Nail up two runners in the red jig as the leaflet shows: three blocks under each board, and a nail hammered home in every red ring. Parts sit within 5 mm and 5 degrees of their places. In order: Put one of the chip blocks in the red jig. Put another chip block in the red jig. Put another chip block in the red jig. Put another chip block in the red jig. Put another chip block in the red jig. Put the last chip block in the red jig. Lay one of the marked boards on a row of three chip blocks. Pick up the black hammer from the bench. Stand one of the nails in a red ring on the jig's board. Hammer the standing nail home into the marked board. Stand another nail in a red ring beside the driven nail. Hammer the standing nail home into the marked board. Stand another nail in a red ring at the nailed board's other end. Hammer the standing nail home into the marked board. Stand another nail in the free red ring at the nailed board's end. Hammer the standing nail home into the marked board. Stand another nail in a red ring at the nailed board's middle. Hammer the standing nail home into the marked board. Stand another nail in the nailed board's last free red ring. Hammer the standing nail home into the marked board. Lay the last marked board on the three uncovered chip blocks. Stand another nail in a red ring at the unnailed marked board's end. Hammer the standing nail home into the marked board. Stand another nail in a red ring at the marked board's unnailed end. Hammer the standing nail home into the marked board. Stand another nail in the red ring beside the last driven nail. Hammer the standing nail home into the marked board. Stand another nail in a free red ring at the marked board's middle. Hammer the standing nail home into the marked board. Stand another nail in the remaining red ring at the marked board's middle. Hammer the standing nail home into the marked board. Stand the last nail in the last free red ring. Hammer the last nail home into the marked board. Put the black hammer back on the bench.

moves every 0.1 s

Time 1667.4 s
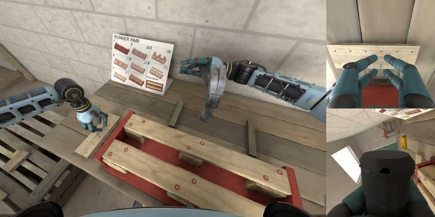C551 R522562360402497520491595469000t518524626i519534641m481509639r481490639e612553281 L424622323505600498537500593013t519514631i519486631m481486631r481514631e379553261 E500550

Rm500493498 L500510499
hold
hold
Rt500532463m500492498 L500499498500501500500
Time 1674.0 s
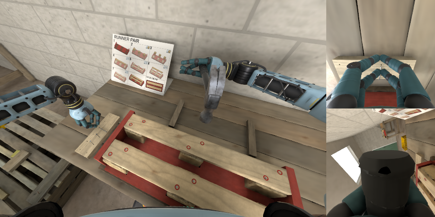C551 R522562360402497520491595469000t519524626i519534641m481508639r481490639e612553281 L414621326505600498538500592000t519505631i519492631m481494631r481507631e378553259 E500550

Rt500532463m500493498
hold
Rm500494499
hold
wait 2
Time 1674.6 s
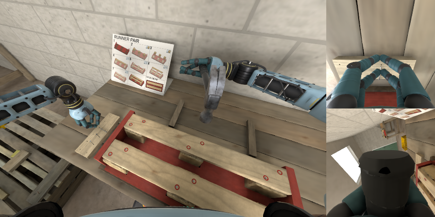C551 R522562360402497520491595469000t519524626i519534641m481510639r481490639e612553281 L414621326505600498538500592000t519505631i519492631m481494631r481507631e378553259 E500550

L500492495
Rt499532463m500492498 L499482491t500501500i500500499m500500499r500499500
L499466485t500505500i500497500m500496500r500504500
L499454479t500508500i500494500m500492500r500507500
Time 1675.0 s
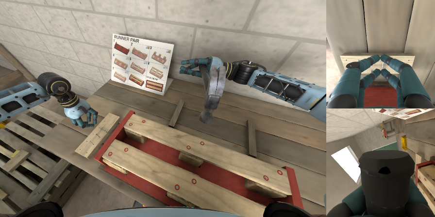C551 R522562360402497520491595469000t518524626i519534641m481509639r481490639e612553281 L414613323505600498538500592002t519508631i519490631m481492631r481509631e377552256 E500550

R500498498m500492498 L499445476500499500500t500508500
L499445475
Rm500492498 L499461482
Rt500532463m500493499
